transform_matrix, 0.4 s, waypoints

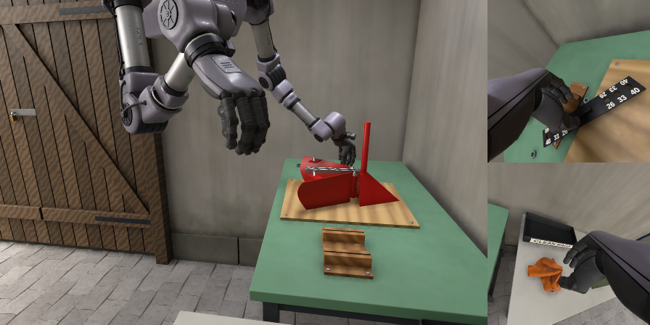R 474 -290 395, 0 0 -100, 100 0 0, 27, tips 15 26 125, 22 68 126, 5 68 125, -13 68 121, -33 69 109. L 192 645 78, 0 -2 -100, -1 -100 2, 36, tips 15 -21 125, 23 -72 125, 5 -72 126, -13 -72 122, -34 -73 109. Base. Camera 831 -650 516, -67 68 -29, 72 69 -3
right matrix: 0.002 1.000 -0.002 0.474 1.000 -0.002 -0.005 -0.290 -0.005 -0.002 -1.000 0.395; gripper: 0.027; thumb: 0.015 0.026 0.125; index: 0.022 0.068 0.126; middle: 0.005 0.068 0.125; ring: -0.013 0.068 0.121; little: -0.033 0.069 0.109
left matrix: 1.000 -0.011 0.003 0.192 -0.011 -1.000 -0.019 0.645 0.003 0.019 -1.000 0.078; gripper: 0.036; thumb: 0.015 -0.021 0.125; index: 0.023 -0.072 0.125; middle: 0.005 -0.072 0.126; ring: -0.013 -0.072 0.122; little: -0.034 -0.073 0.109
base: 0.000 0.000 0.000

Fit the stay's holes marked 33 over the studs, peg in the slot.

right matrix: 0.002 1.000 -0.002 0.474 1.000 -0.002 -0.004 -0.290 -0.004 -0.002 -1.000 0.395; index: 0.023 0.068 0.126; ring: -0.013 0.069 0.122; little: -0.033 0.068 0.109
left matrix: 1.000 -0.010 -0.002 0.193 -0.010 -1.000 -0.009 0.645 -0.002 0.009 -1.000 0.034; middle: 0.005 -0.072 0.125; little: -0.033 -0.073 0.109
